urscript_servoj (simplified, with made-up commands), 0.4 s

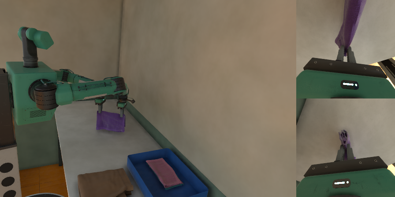R joints 95 2 -120 61 -71 66 102, 698 24 175, 1 1 -100, -75 -66 -2, 9. L joints 74 38 -86 102 76 -87 14, 575 165 177, 1 1 -100, -76 -66 -1, 11. Torso joints 743. Base. Camera -173 -1333 889, 61 73 -32, 79 -61 11
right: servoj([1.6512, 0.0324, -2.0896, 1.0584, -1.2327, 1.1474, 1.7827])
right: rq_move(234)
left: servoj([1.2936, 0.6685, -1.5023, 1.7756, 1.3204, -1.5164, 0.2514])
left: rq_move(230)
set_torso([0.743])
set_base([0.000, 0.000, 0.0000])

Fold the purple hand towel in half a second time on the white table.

right: servoj([1.6760, 0.1332, -2.1305, 1.2648, -1.3052, 1.0219, 1.8878])
right: rq_move(242)
left: servoj([1.2751, 0.6343, -1.5547, 1.8600, 1.2275, -1.5071, 0.3850])
left: rq_move(239)
set_torso([0.744])
set_base([0.000, 0.000, 0.0004])
